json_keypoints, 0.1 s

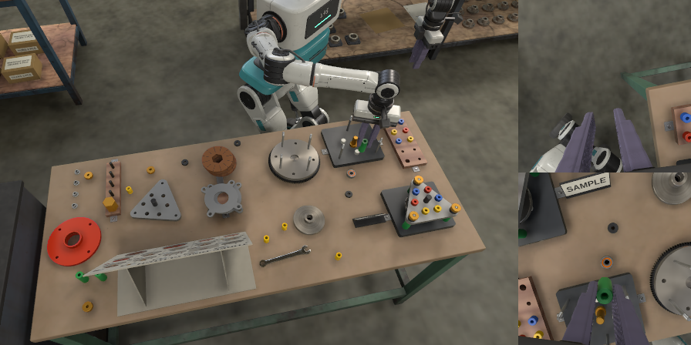R 547 -286 189, 0 0 -100, -87 -50 0, 21. L 472 206 162, 0 0 -100, 77 -64 0, 27. Base. Camera 776 -1070 1157, -36 41 -84, 75 66 0
{"right": {"points": [547.1, -286.1, 309.1, 564.3, -275.8, 189.1, 529.0, -296.1, 189.2]}, "left": {"points": [472.4, 205.7, 282.2, 490.5, 190.8, 162.2, 454.3, 221.2, 162.2]}, "base": [0.0, 0.0, 0.000]}

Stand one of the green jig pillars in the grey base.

{"right": {"points": [554.9, -238.0, 307.1, 563.3, -232.6, 187.1, 545.9, -242.6, 187.1]}, "left": {"points": [472.5, 206.1, 282.1, 490.5, 191.0, 162.1, 454.3, 221.3, 162.2]}}
